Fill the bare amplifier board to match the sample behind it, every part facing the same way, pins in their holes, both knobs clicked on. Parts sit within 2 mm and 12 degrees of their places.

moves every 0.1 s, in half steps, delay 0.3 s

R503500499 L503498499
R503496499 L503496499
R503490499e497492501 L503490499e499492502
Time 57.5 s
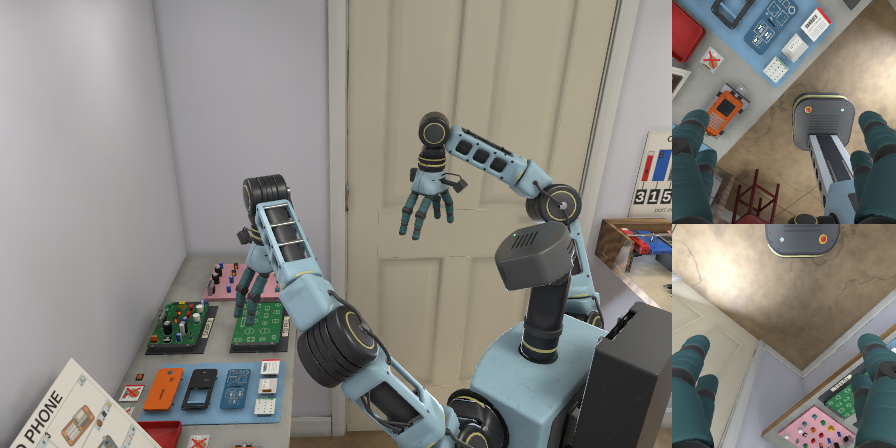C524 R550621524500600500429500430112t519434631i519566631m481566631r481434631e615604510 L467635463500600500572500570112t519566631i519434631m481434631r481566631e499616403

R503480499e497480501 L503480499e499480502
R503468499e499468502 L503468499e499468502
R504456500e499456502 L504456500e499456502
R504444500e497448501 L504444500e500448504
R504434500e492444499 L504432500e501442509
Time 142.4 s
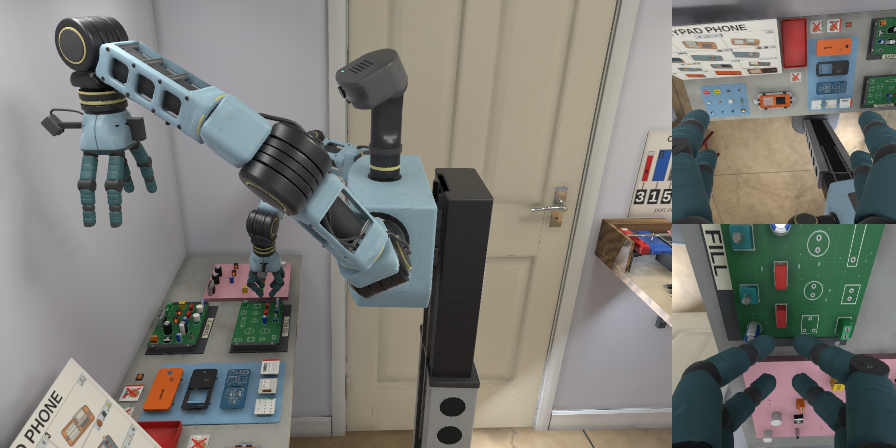C524 R448687565496598519400497496014t518485631i519515631m481515631r481485631e486603617 L419569428500600500504500600112t519566631i519434631m481434631r481566631e483550407

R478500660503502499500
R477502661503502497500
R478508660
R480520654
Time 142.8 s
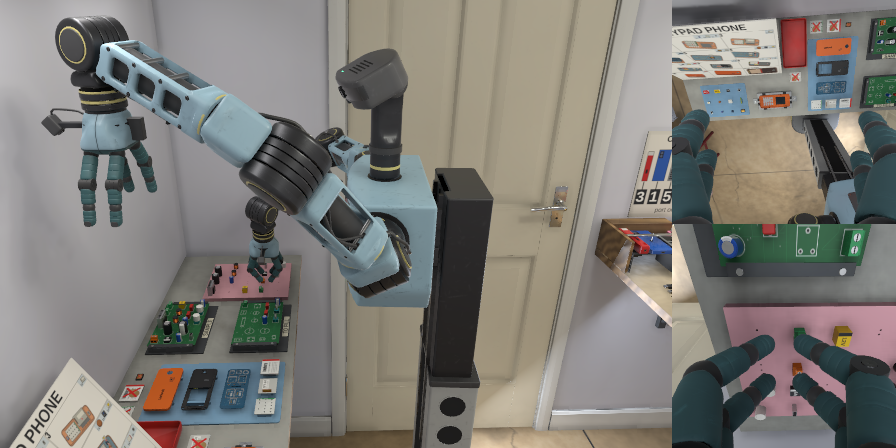C524 R445687586497598519400498496014t518485631i519515631m481515631r481485631e501603623 L419569429500600500504500600112t519566631i519434631m481434631r481566631e483550407

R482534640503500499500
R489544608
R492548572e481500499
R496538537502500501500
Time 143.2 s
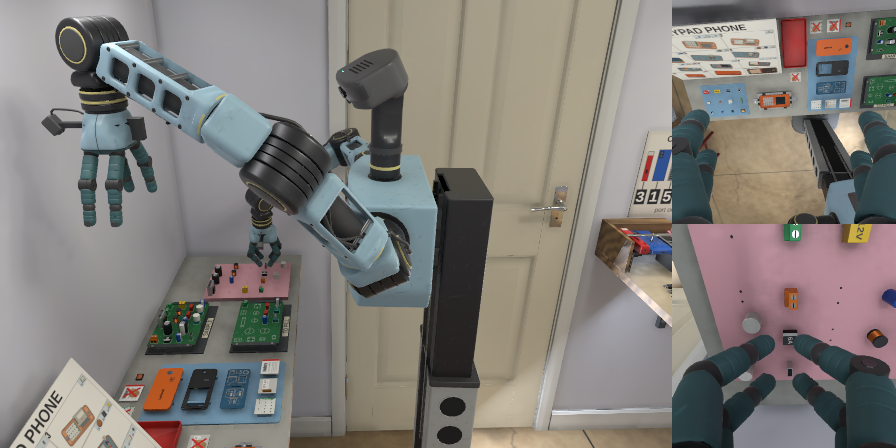C524 R441689613499598519400500497014t518485631i519515631m481515631r481485631e508604625 L419569429500600500504500600112t519566631i519434631m481434631r481566631e483550407

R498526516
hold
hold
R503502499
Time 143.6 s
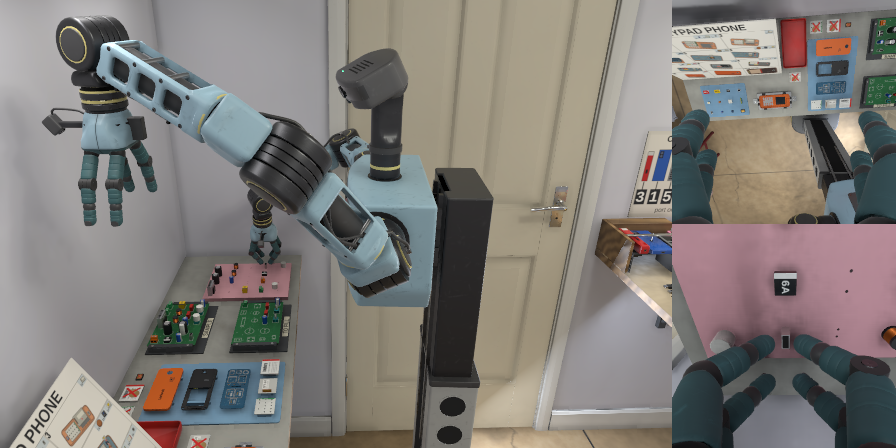C524 R440695622499598520400500497014t518485631i519515631m481515631r481485631e506604624 L419569429500600500505500600112t519566631i519434631m481434631r481566631e483550407

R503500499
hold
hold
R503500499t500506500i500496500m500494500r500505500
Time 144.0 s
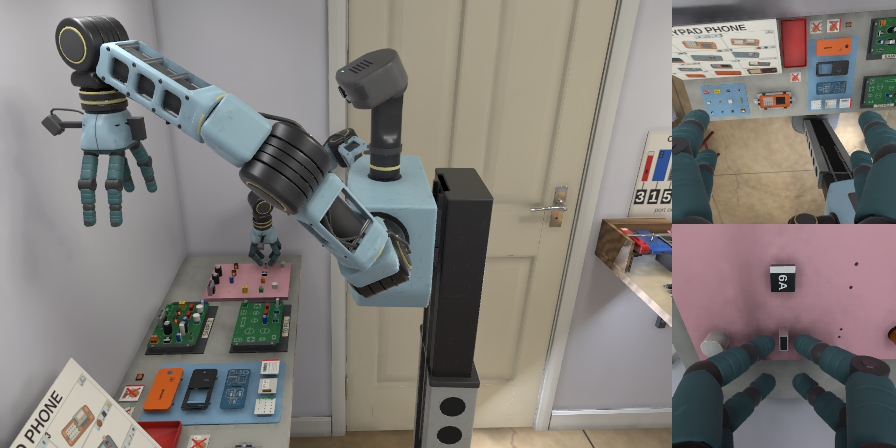C524 R439697623499598520400500497014t518485631i519515631m481515631r481485631e505604624 L419569429500600500504500600112t519566631i519434631m481434631r481566631e483550407

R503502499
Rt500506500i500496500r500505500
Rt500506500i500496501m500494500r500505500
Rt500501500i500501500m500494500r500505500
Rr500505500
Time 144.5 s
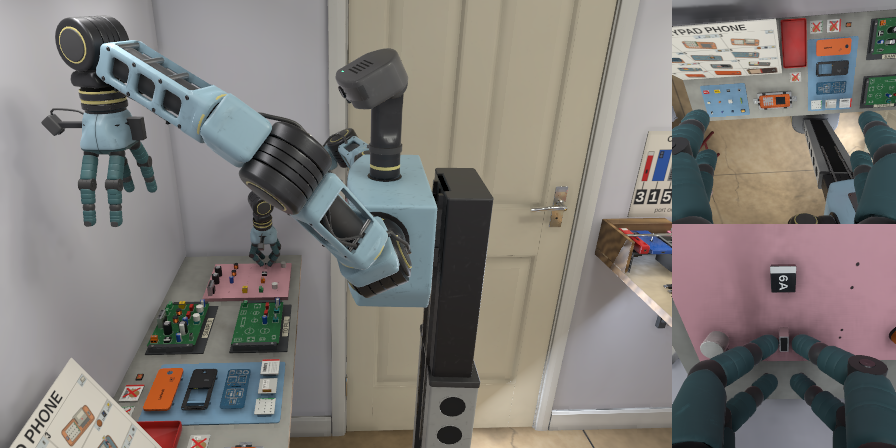C524 R440697623499598520400500497006t518490631i519513631m481511631r481488631e505605624 L419569429500600500504500600112t519566631i519434631m481434631r481566631e483550407

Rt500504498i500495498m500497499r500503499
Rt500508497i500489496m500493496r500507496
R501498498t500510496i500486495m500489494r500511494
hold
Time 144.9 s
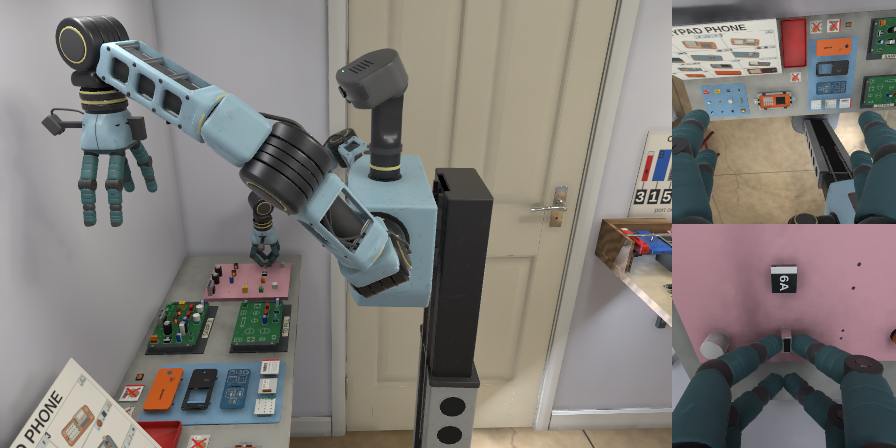C524 R440697623499598520400500497005t518492632i519513631m481506632r481492632e505605624 L419569429500600500504500600112t519566631i519434631m481434631r481566631e483550407

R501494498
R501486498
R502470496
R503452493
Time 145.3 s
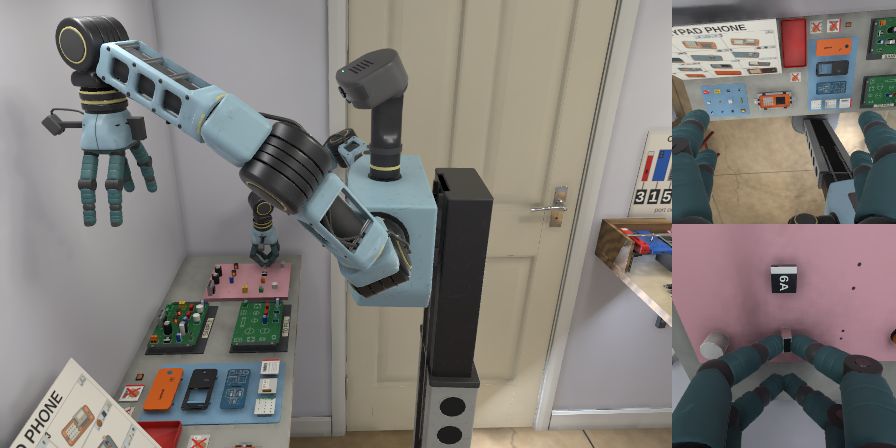C524 R440697623499598520400500497002t518493631i519512631m481505631r481494630e505605624 L419569429500600500504500600112t519566631i519434631m481434631r481566631e483550407

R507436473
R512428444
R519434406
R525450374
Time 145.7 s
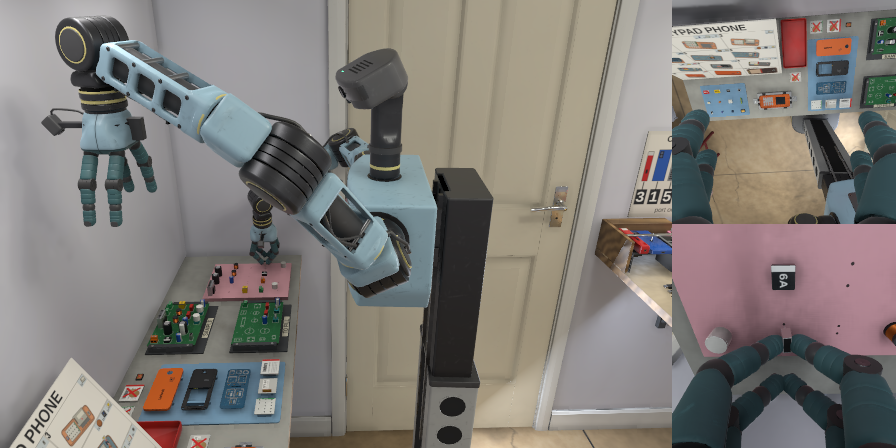C524 R439693622499598520400500496002t518493631i519512631m481505631r481494630e508604625 L419569429500600500504500600112t519566631i519434631m481434631r481566631e483550407

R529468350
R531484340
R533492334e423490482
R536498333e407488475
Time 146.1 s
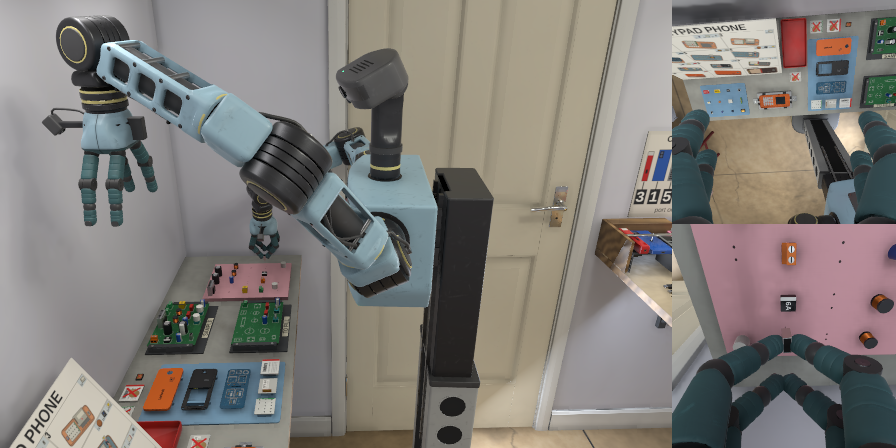C524 R442683608499598520400499497002t518493631i519512631m481505631r481494630e508603625 L419569429500600500504500600112t519566631i519434631m481434631r481566631e483550407

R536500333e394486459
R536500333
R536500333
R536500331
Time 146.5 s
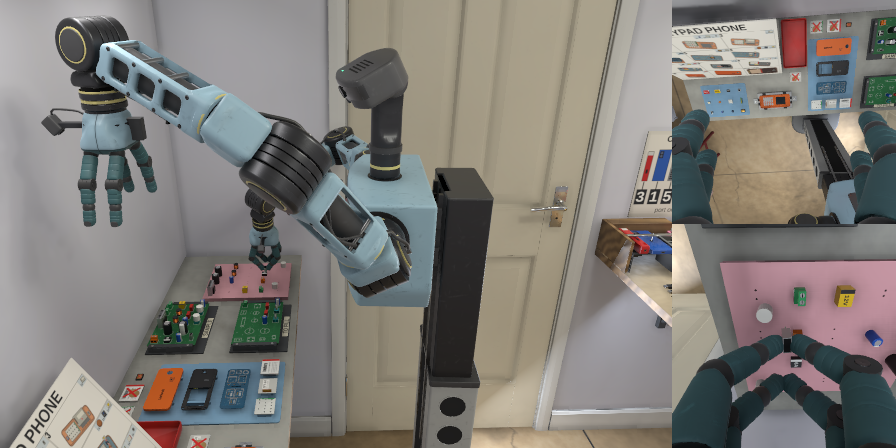C524 R446682583499598521400499497002t518493631i519512631m481505631r481494630e496602622 L419569429500600500504500600112t519566631i519434631m481434631r481566631e483550407

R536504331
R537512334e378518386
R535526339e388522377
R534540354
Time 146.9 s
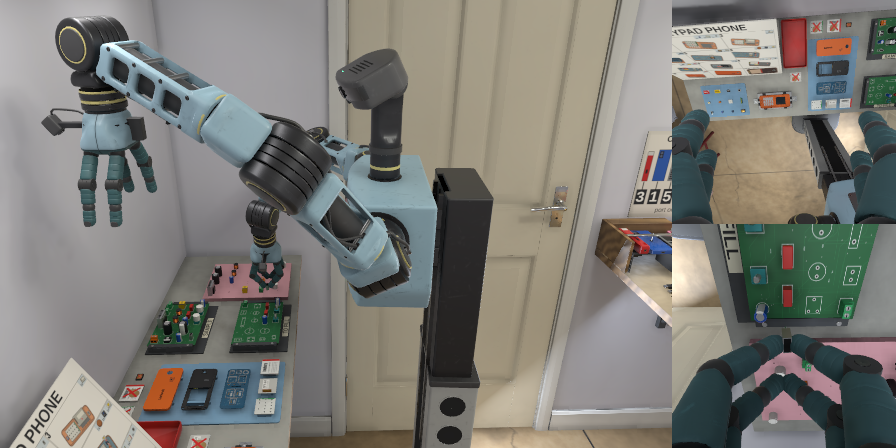C524 R451682558499598521400499497002t518493631i519512631m481505631r481494630e477602611 L419569429500600500505500600112t519566631i519434631m481434631r481566631e483550407

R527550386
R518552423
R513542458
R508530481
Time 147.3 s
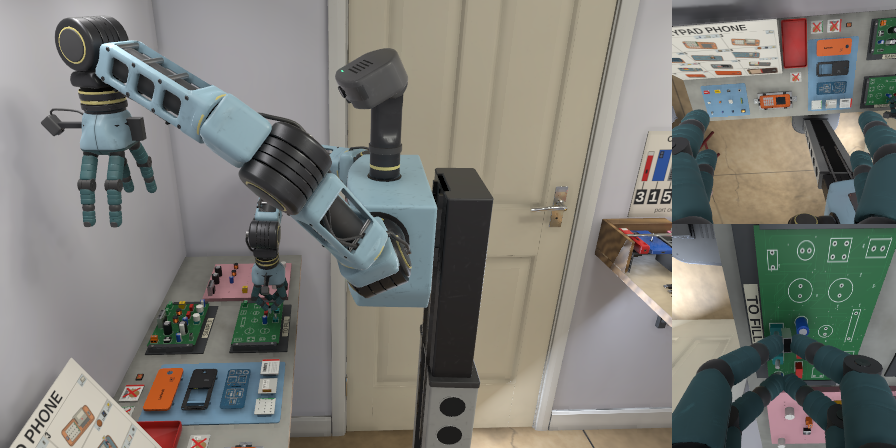C524 R455686534499598521400500497002t518493631i519512631m481505631r481494630e461606592 L419569428500600500504500600112t519566631i519434631m481434631r481566631e483550407

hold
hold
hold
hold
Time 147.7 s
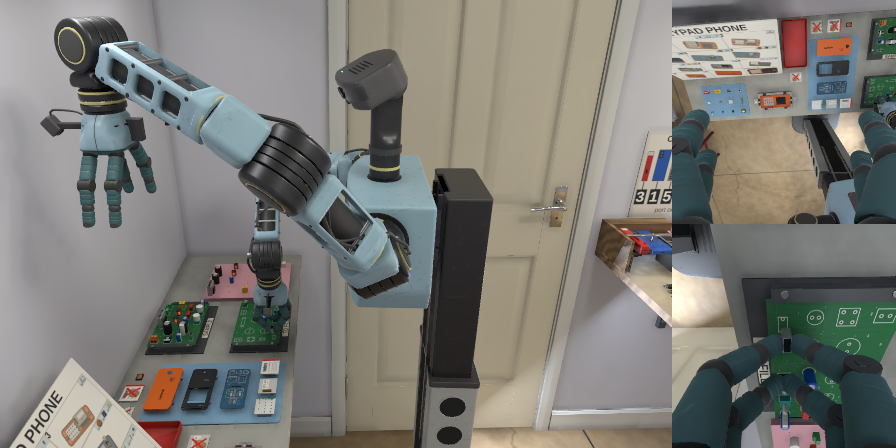C524 R457692527499598521400500497002t518493631i519512631m481505631r481494630e459610587 L419569428500600500505500600112t519566631i519434631m481434631r481566631e483550407

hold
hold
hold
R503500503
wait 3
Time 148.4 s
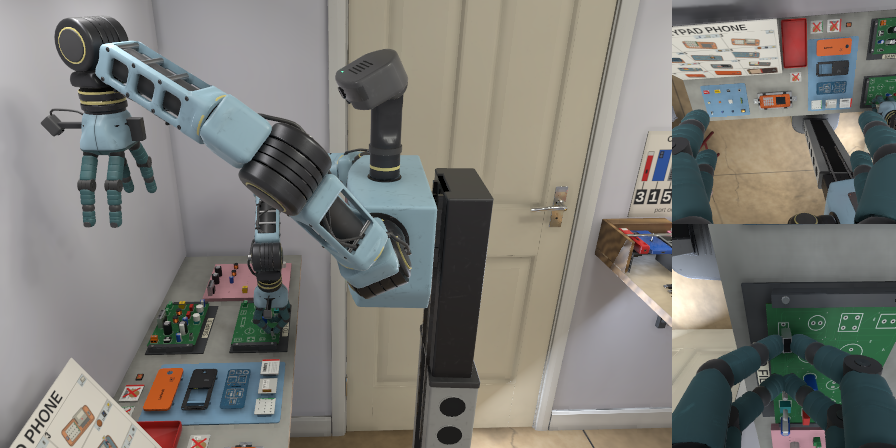C524 R457693527499598520400500497002t518493631i519512631m481505631r481494630e459610587 L419569428500600500504500600112t519566631i519434631m481434631r481566631e483550407

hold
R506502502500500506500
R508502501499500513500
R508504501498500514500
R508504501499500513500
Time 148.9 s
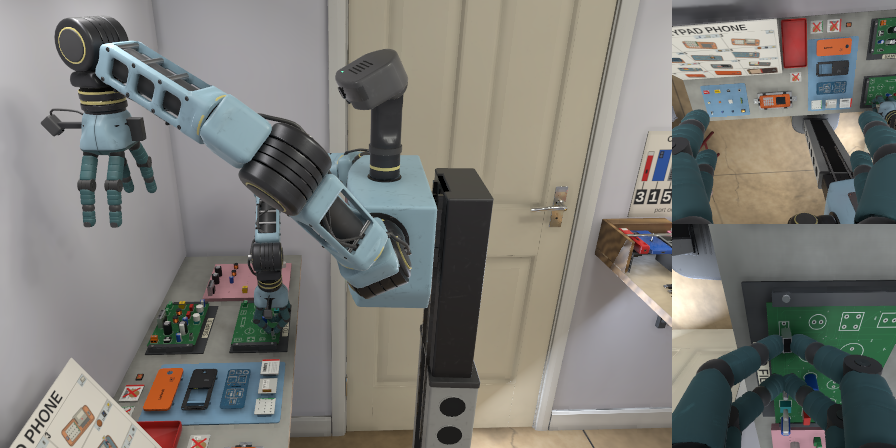C524 R457693527499598520400499497002t518493631i519512631m481505631r481494630e459610587 L419569428500600500504500600112t519566631i519434631m481434631r481566631e483550407

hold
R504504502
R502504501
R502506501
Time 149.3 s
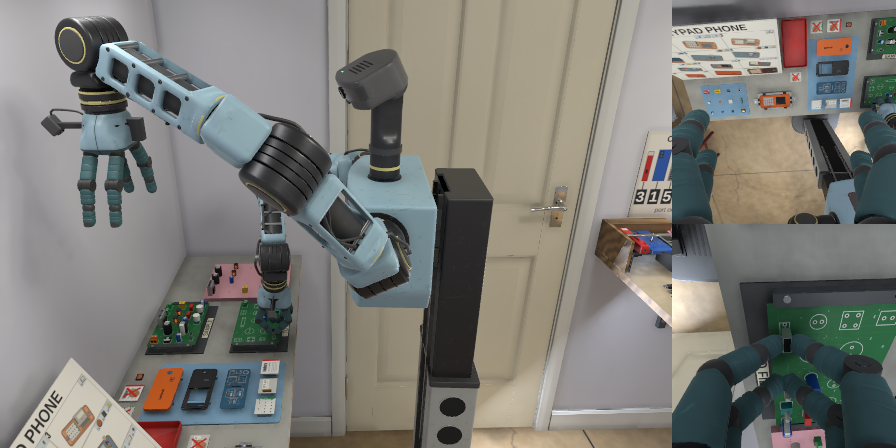C524 R458694527492598520400493497002t518493631i519512631m481505631r481494630e459611587 L419569428500600500504500600112t519566631i519434631m481434631r481566631e483550407

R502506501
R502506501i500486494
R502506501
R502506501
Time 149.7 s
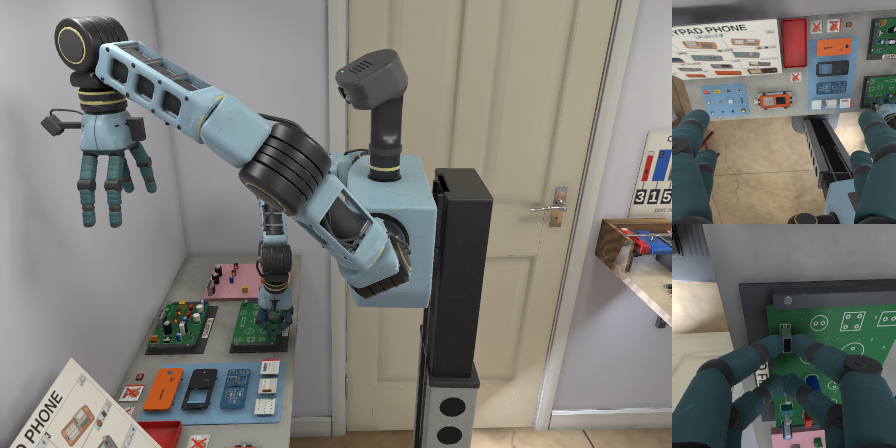C524 R458694527491598520400492497002t518493631i519512631m481505631r481494630e459611587 L419569428500600500504500600112t519566631i519434631m481434631r481566631e483550407

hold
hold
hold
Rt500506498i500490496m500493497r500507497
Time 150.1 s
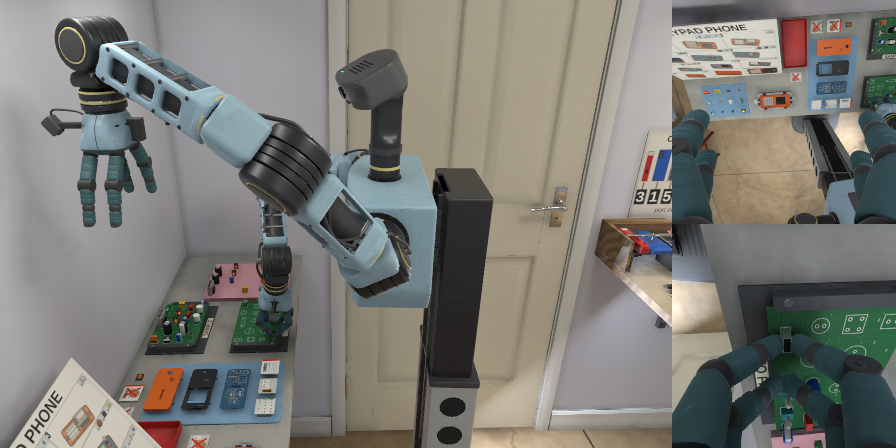C524 R458695527492598520400492497002t518493631i519512631m481505631r481494630e459612587 L419569428500600500504500600112t519566631i519434631m481434631r481566631e483550407

R502498501t500502499i500496499m500498499r500502499
Rt500499500i500501500m500501500r500499500
Rt500497500i500503500m500503500r500497500
R504494502t500495500i500505500m500505500r500495500
R503488503t500487499i500512499m500512500r500489500
R503470510t500489499i500508499
R499454523t500493500i500503500m500509500
R494446556501500498500
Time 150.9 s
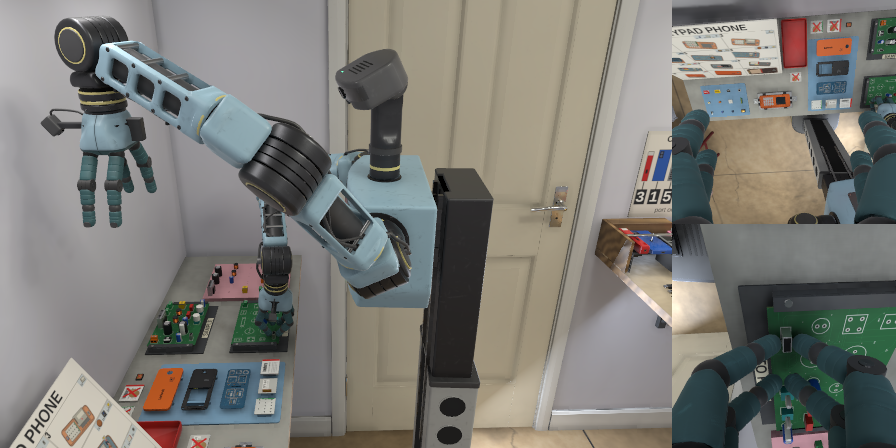C524 R458694527491598520400492497019t518484631i519519631m481513631r481486631e459611587 L419569428500600500504500600112t519566631i519434631m481434631r481566631e483550407

R493446592i500498500e553452588
R490460625500502496500t500501500e581456613
R488474646500502496500e605464625
R488488657500500494500e625476618
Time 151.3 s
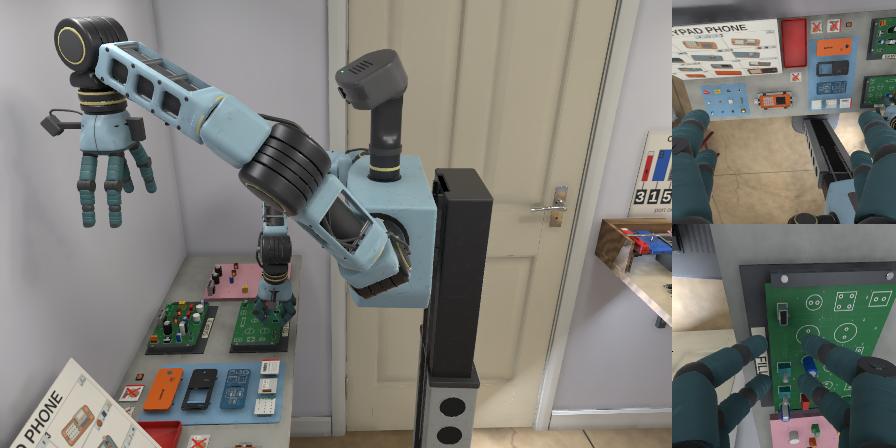C524 R457688534492598520400492497025t518480631i519520631m481519631r481481631e463606595 L419569428500600500504500600112t519566631i519434631m481434631r481566631e483550407

R486494661e635486604
R487498663502500494500
R486500663
R487502663502500494500
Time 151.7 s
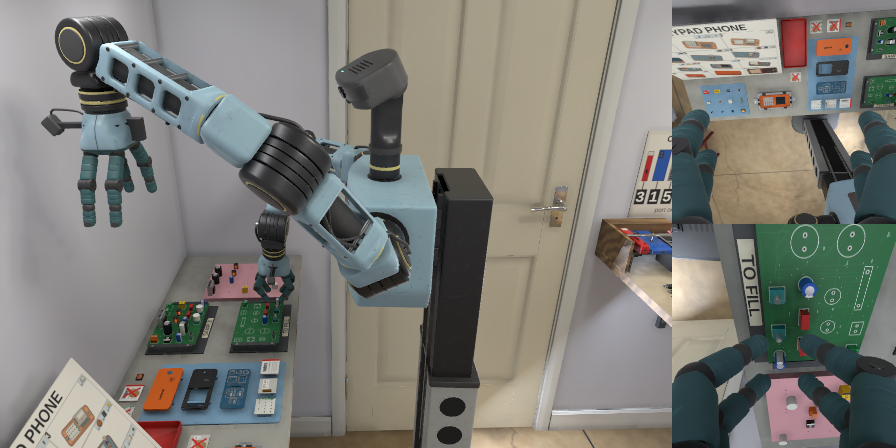C524 R455684557494598519400495497023t518481631i519520631m481520631r481481631e480601613 L419569429500600500504500600112t519566631i519434631m481434631r481566631e483550407

R487506665
R487516665502500494500
R487528659
R491540639
